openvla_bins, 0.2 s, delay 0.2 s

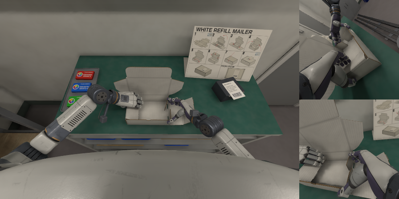R 103 55 682, -77 23 60, 14 -86 50, 96, tips 15 -21 118, 28 110 123, 4 104 126, -12 100 122, -28 100 104. L -94 37 711, 6 24 97, -100 2 6, 56, tips 14 -11 124, 21 -82 125, 4 -83 126, -12 -83 122, -28 -86 109. Base. Head 0 60. Camera 1486, 0 -50 -86

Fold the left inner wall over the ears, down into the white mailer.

128 128 128 128 128 128 255 128 128 128 128 128 128 128 128 128 128 128 128 128 128 128 126 129 129 128 127 129 154 128 128 128 128 128 128 128 128 128 128 128 128 128 128 128 128 128 128 128 128
